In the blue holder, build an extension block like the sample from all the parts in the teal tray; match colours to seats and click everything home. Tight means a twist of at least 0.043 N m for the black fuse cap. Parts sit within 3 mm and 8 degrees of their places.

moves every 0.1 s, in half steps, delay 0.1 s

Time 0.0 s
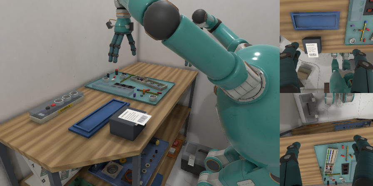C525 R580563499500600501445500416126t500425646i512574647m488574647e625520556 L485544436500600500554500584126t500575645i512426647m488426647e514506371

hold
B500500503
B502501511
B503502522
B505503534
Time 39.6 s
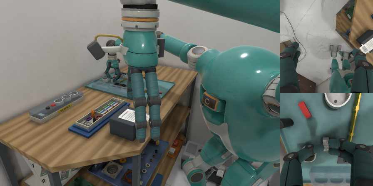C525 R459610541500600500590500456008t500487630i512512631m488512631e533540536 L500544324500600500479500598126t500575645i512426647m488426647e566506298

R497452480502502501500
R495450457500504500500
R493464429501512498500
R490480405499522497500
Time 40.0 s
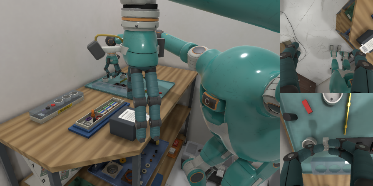C525 R459600535500600500589500453008t500487630i512512631m488512631e533537535 L500544324500600500479500598126t500575645i512426647m488426647e566506298

R489492398499530497500
R491494403499536497500e472496479
R491494408497538496500
R491494408497538496500
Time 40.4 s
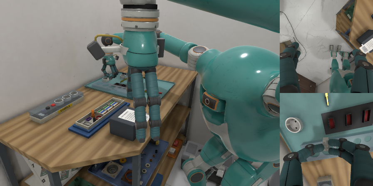C525 R457598516502600500578499437008t500487630i512512631m488512631e529537532 L500544324500600500479500598126t500575645i512426647m488426647e566506298

R491496408497536496500
R491494408497536496500
R493494409497538496500
R493494409497538496500
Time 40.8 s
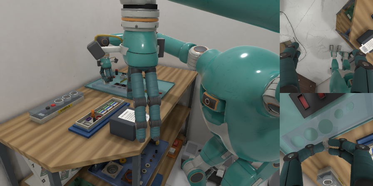C525 R455596496504600498558496418008t500487630i512512631m488512631e522538526 L500544324500600500479501598126t500575645i512426647m488426647e566506298

R490494410496536498500e465494459
R491494408496536498500e466492458
R493494409496538498500
R493494409496538498500
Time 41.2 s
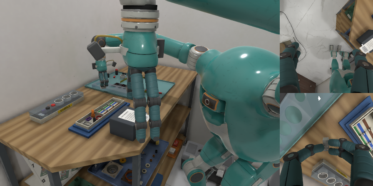C525 R454595477505600495533493406008t500487630i512512631m488512631e514537518 L500544324500600500479501598126t500575645i512426647m488426647e566506298

R492496410496538498500
R490494410496536498500
R491494408496536498500
R493494409496538498500
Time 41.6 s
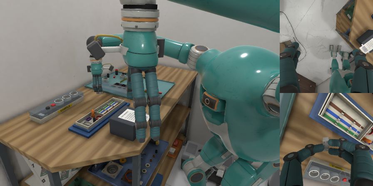C525 R452594457505600491506491401008t500487630i512512631m488512631e507538508 L500544324500600500479501598126t500575645i512426647m488426647e566506298

R493494409496538500500e475496447
R492494410496536500500e477494443
R493496409496536500500e477496439
R493502409496536500500e480498438
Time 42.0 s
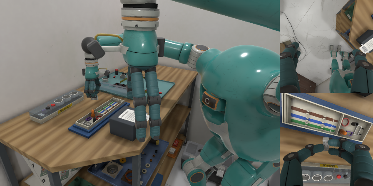C525 R450592437502599488478488403008t500487630i512512631m488512631e502538496 L500544324500600500479500598126t500575645i512426647m488426647e566505298

R493506409496532500500
R492514410496528500500
R493524422498518499500
R495532439500510500500
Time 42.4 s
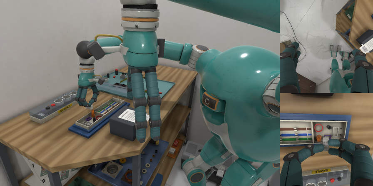C525 R448594415499599484454486412008t500487630i512512631m488512631e498540478 L500544324500600500479500598126t500575645i512426647m488426647e566506298

R498534465
R499532488
R498520499
hold
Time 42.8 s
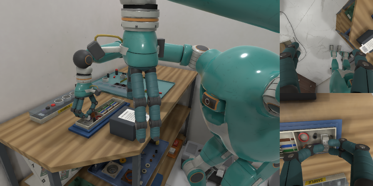C525 R447601408499599485452486414008t500487630i512512631m488512631e497543473 L500544324500600500479500598126t500575645i512426647m488426647e566506298

hold
hold
R503506499501498498500
R505510498
